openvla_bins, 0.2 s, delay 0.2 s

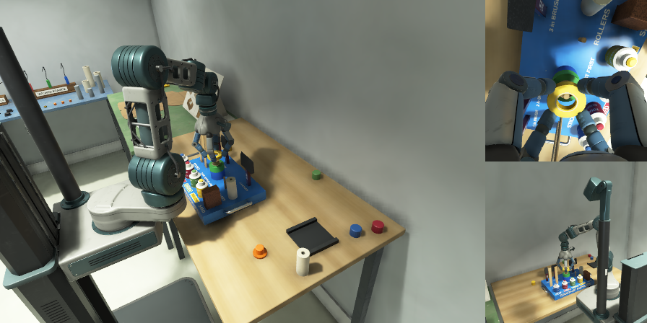R -103 -31 1058, 8 85 53, -100 4 8, 49, tips 0 -33 156, 34 0 156, 0 35 157, -34 0 157. Base. Camera 676, -8 -84 -53

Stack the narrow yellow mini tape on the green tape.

130 133 131 129 128 128 54 128 128 128 128 128 128 128 128 128 128 128 128 128 128 128
